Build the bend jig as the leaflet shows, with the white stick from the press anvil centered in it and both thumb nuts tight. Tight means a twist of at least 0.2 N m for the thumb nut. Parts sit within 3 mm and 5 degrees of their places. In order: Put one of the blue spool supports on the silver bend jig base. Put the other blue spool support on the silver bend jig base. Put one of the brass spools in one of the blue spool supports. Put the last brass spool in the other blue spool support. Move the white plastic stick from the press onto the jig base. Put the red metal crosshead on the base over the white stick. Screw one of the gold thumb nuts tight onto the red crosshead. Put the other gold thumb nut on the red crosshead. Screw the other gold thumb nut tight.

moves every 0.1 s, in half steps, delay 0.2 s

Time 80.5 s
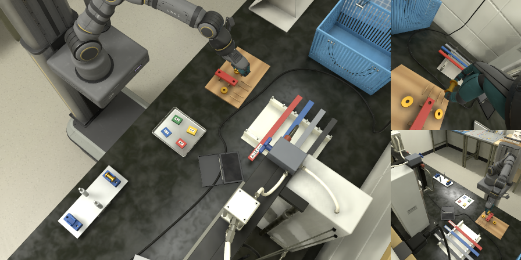C568 R535784412509599507573498431017t513519604i513559605m505537553e438730455

R388500396492498508500t501510498i501491498
R388500398492498508500
R388502398493500509500
R388500398493500509500
R390502397492500508500
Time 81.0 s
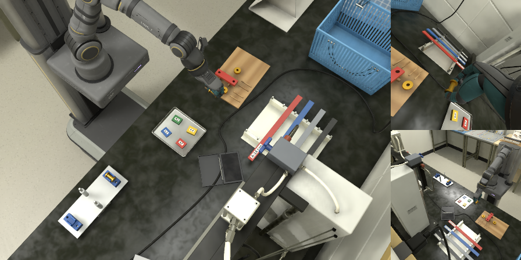C568 R512784392505600502574498432017t513519604i513559605m505537553e424722447

R390500397494498507500
R390500397494498507500
R388500398492498508500
R388500398492500508500
R388500398492500508500
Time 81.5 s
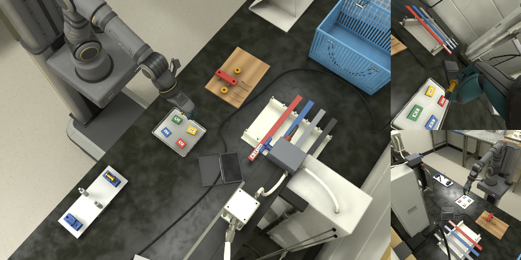C568 R490784372500600497574498433017t513519604i513559605m505537553e411719438

R390500397492500508500
R390500397492498508500
R390498397492498508500
R390498397492498506500
R390500397492498506500
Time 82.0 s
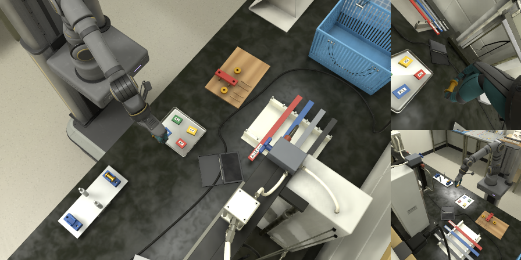C568 R468784352495600493575499434017t513519604i513559605m505537553e409719436

R389500395492498506500
R389502395492498508500
R389502395492498508500e543530427
R389502395492500506500e532536419
R388502398492500506500
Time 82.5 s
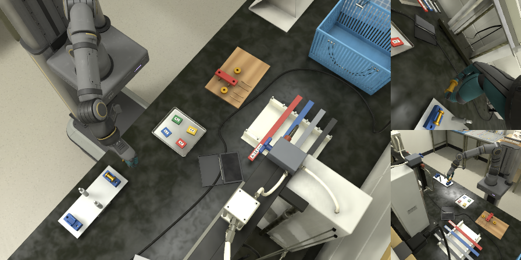C568 R445784332491599488576499435017t513519604i513559605m505537553e419722429

R388500398492500506500
R388502398492498506500
R389512400491498508500
R393524403489498509500
R406546414486498513500
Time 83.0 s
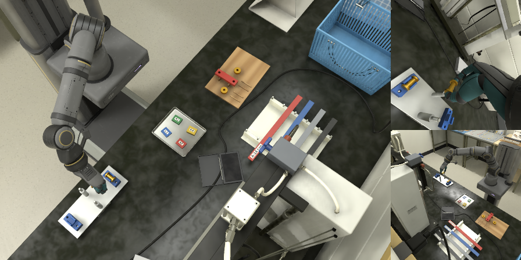C568 R423784312486598483576499435017t513519604i513559605m505537553e422730411

R421564427482498514500e480548439
R442570447482498514500e490538456
R461566465485498511500
R477546482491498508500
hold
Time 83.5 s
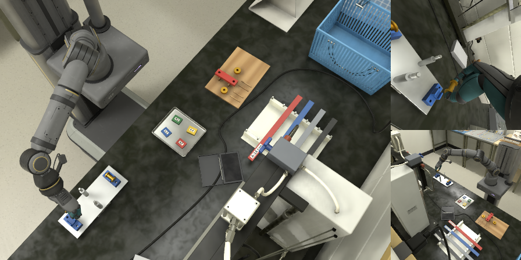C568 R405793296479594474577500437017t513519604i513559605m505537553e417740396

hold
R499502498498500501500
R502500499
hold
hold
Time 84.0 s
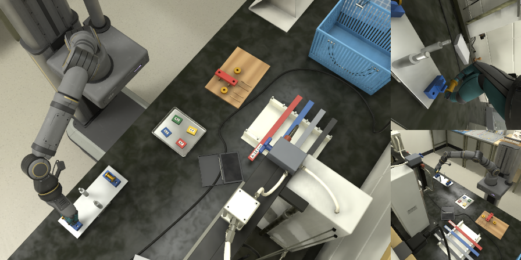C568 R402798293476592470578500437017t513519604i513559605m505537553e417742394

R502504499
R502508499
R502512499500498500500
R502514499
R502514499
R502516499
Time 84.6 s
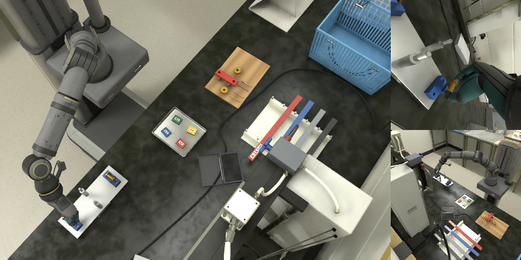C568 R402800293476592470578500438017t513519604i513559605m505537553e417742394

R502516499
R502516499500498500500
R502514499
R500514500
R500514500
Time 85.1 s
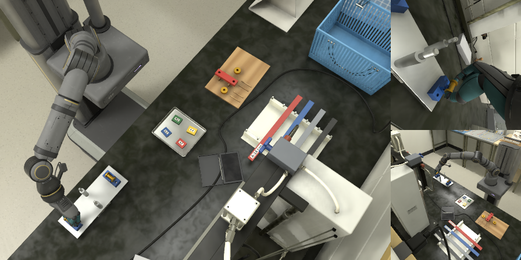C568 R402803293476592469579500438017t513519604i513559605m505537553e417743393

R500512500
hold
hold
hold
Rt500505499i500496499
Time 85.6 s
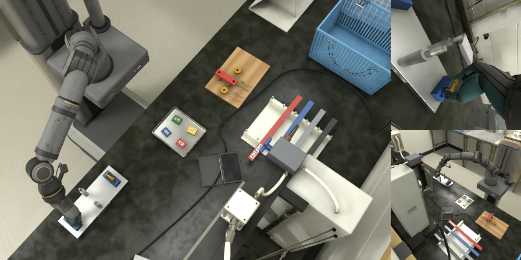C568 R402805293476592469579500439017t513519604i513559605m505537553e417743393

Rt501500500i501500500
Rt500499500i500501500
Rt500498500i500501500
Rt500498500i500502500
Rt500497500i500503500
Rt500497500i500503500
Rm500499504
Rm500500505
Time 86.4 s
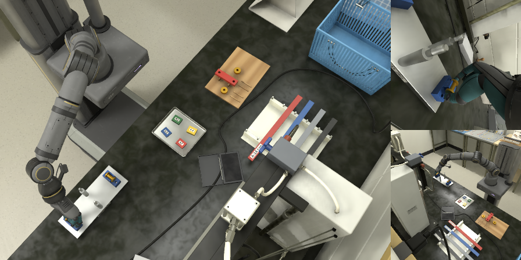C568 R402806293477592469579500439021t513516604i513562605m505537553e417743392

Ri500501500m500500506
R500496500t500495500i500505500m500500505
R500488500t500490500i500511500m500500504
R500474500t500490500m500500503
R502458499i500507500
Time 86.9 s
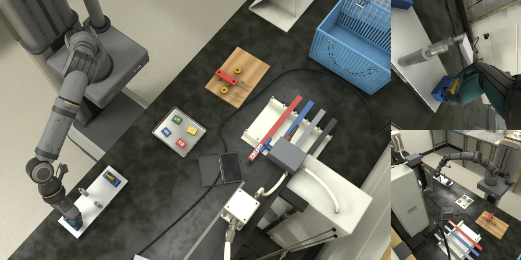C568 R402805293477592469579500439027t513512604i513567605m505537560e417743392

R502452499
R500456500
R500466500
hold
hold
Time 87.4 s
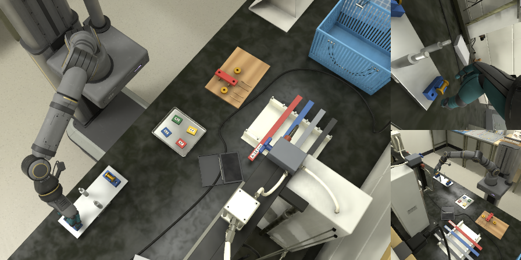C568 R402798293476592469579500439040t512503604i513576605m505537562e416742394

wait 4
R501500502
hold
R503500501
hold
hold
Rt500499500i500501500m500500501
Rt500496500i501504500m499500510
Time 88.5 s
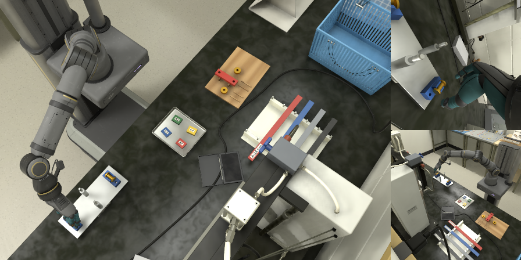C568 R402796293477592469579500439040t512503604i513576605m505537562e416741394

Rt500492500i503509500m499508527
Rt500489499i504509499m498532539
Rt500490499i504509499m499550532
Rm499545516
Rm500524502
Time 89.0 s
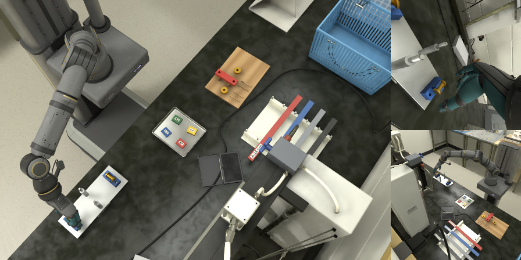C568 R402796293477592469579500439062t512494604i516585605m504553597e416741394

Rm500510499
hold
R508492503498500496500t500509501i500495501m500494500
R522478506495498489500t500515501i500489501m500487500
R544456511491496480500t500515501i500488501
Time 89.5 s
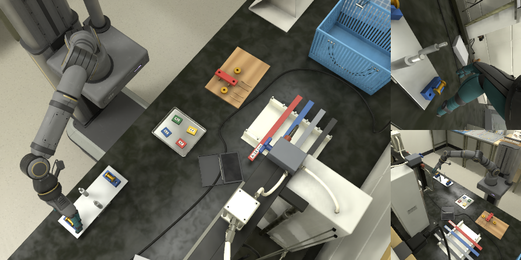C568 R402796293477592469579500439081t512490603i518589604m504589605e416741394

R564434516490494472500t500512500i500492499m500488500
R579420521487492464500t500512500i500492499m500488500e501464537
R587412521487490460500t500513500i500490500m500488500
R592408521486490458500t500513500i500488500m500488500
R595406522486490458500t500510500i500488500m500488500
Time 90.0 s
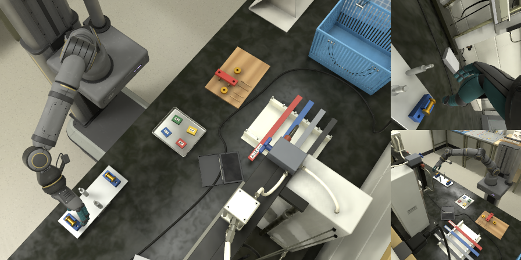C568 R413786295493592463580483442048t512510605i517573605m504569605e416736399

R595406522485490456500t500508500i500488500m500490500
R595408522485488456500t500503500i500494500m500495500
R593408523485488456500t500503500i500494500m500497500
R595408522484488459500t501504499i500497499
R595408522484490457500t500501500i500498500
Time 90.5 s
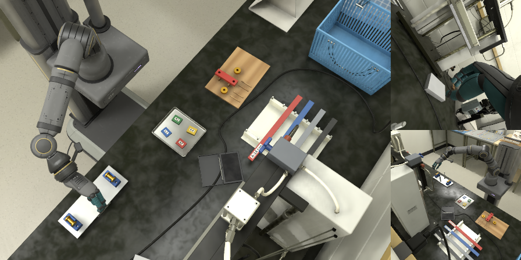C568 R433767299522586454574455451021t512523605i517557606m504555605e415730407

R595408522485490456500
R595408522485490456500t500499500
R595410522485490456500
R596410522485490456500
R596410520484490457500
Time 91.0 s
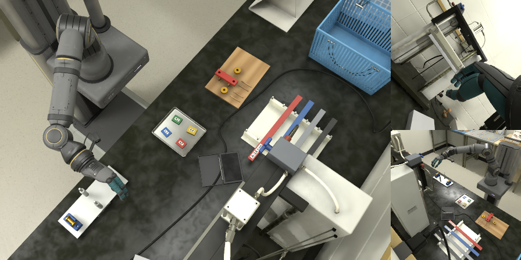C568 R453749303548570448561430462018t513524605i517555606m504554605e414727412

R594412521484490459500
R591414519484490459500
R582424519488490462500
R567436515489492470500
R545456509493496479500
